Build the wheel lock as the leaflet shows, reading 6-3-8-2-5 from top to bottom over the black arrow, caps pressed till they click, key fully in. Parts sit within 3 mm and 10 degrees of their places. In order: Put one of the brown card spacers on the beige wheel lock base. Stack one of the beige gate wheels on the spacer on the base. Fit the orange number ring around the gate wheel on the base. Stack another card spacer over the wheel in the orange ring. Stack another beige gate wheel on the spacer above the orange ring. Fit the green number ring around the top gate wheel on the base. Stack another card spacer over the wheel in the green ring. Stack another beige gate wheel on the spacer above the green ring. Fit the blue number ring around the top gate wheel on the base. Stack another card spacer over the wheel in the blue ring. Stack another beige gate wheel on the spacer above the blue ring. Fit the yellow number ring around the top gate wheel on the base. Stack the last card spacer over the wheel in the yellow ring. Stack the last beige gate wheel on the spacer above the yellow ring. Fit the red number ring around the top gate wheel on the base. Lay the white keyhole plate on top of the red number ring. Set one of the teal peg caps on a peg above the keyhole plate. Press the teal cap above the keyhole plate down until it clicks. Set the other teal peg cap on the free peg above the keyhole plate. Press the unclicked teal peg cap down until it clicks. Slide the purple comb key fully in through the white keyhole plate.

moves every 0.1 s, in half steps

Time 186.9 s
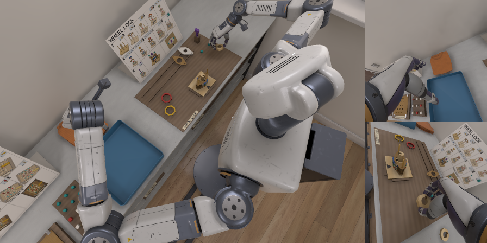C571 R541729440507599491404504472039t515518625i521573625m504573626r487566622l473569609e620649409 L412659306500600500593500462096t515512623i521394624m504394625r487393622l472396602e441647222

R454454416505376504500
R454464416502374505500
R454478416502376505500
R456488417499378506500
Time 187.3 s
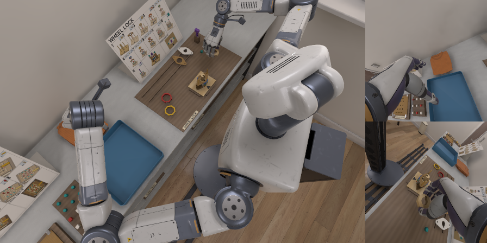C571 R533723425507600500453503412039t515518625i521573625m504573626r487566622l473569609e609648417 L412659306500600500593500462096t515512623i521394624m504394625r487393622l472396602e441647222

R458496418499380506500
R459500420498382505500
R461502426497390503500
R465500432497398503500e399492529
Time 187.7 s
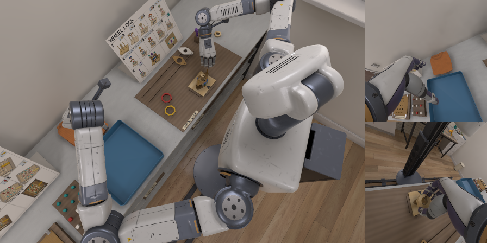C571 R525723411502600502526502403039t515518625i521573625m504573626r487566622l473569609e591647425 L412659306500600500593500462096t515512623i521394624m504394625r487393622l472396602e441647222

R467500441497410503500e407490522
R472500446497418503500e414488516
R477508454497432503500e423496511
R481516463496444500500e431498507
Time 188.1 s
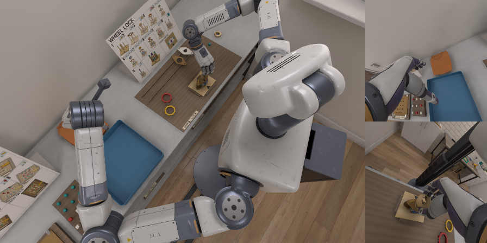C571 R520724401499600500570501429039t515518625i521573625m504573626r487566622l473569609e574645428 L412659306500600500593500462096t515512623i521394624m504394625r487393622l472396602e441646222

R485530474497462501500
R490536483498476499500
R495528491500488500500
R499512497
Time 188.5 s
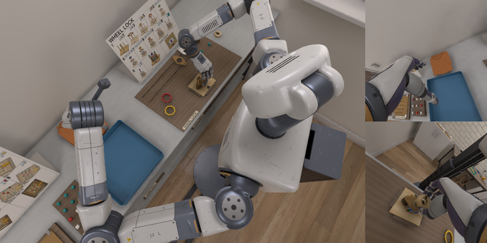C571 R518729398500600499580500441039t515518625i521573625m504573626r487566622l473569609e566646428 L412659306500600500593500462096t515512623i521394624m504394625r487393622l472396602e441646222

hold
hold
hold
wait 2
R500502500497498501500
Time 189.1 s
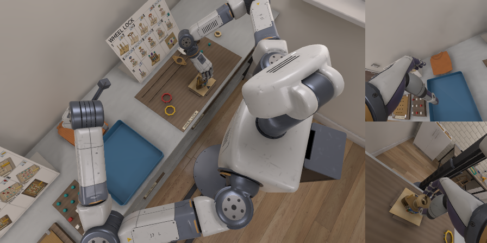C571 R518729398500600499580500440039t515518625i521573625m504573626r487566622l473569609e566646428 L412659306500600500593500462096t515512623i521394624m504394625r487393622l472396602e441646222

hold
R498504499
R498504499499500502500
R499506497
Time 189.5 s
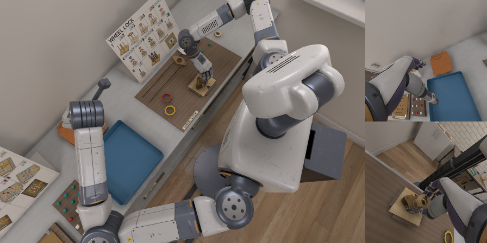C571 R518730398499600498581500441039t515518625i521573625m504573626r487566622l473569609e566646428 L412659306500600500593500462096t515512623i521394624m504394625r487393622l472396602e441646222

R500506500
R500508500
R500510500
R500514500
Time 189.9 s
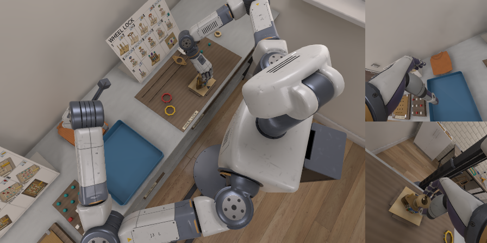C571 R518731398498600498581500441039t515518625i521573625m504573626r487566622l473569609e565647428 L412659306500600500593500462096t515512623i521394624m504394625r487393622l472396602e441646222

R500520500
R500526500
R500530500
R500526500
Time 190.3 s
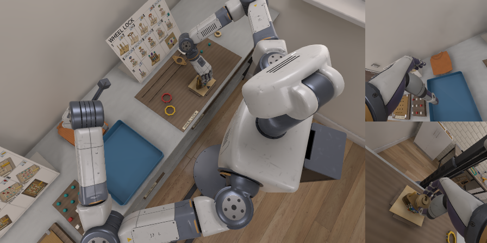C571 R518736398498600498581500441039t515518625i521573625m504573626r487566622l473569609e564648428 L412659306500600500593500462096t515512623i521394624m504394625r487393622l472396602e441646222

R500522500
R500514500
R500510500
hold
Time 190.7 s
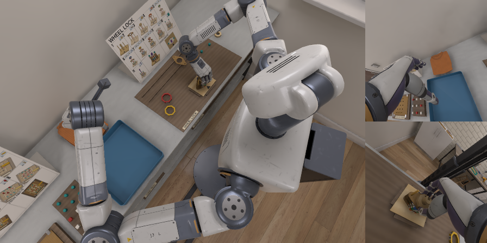C571 R518739398498600498581500441039t515518625i521573625m504573626r487566622l473569609e563649428 L412659306500600500593500462096t515512623i521394624m504394625r487393622l472396602e441646222

hold
Rt499508498
hold
hold
